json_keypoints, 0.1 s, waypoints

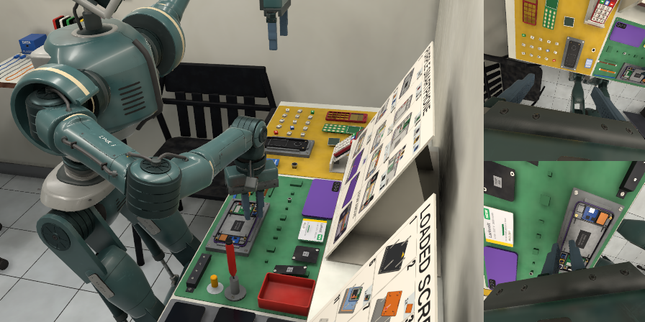R 398 -80 48, -1 -1 -100, -86 -50 1, 19. L 365 337 320, 0 0 -100, 0 -100 0, 110. Base. Camera 698 -992 759, -28 81 -51, 95 29 -7
{"right": {"points": [398.5, -79.4, 167.9, 414.3, -70.4, 47.8, 381.0, -89.8, 48.1]}, "left": {"points": [364.8, 337.3, 440.3, 365.0, 272.5, 320.3, 364.8, 402.5, 320.4]}, "base": [0.0, 0.0, 0.000]}

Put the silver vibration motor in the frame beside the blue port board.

{"right": {"points": [406.2, -61.4, 167.8, 420.9, -49.6, 47.7, 390.3, -74.5, 48.0]}, "base": [-0.4, -0.1, 0.000]}
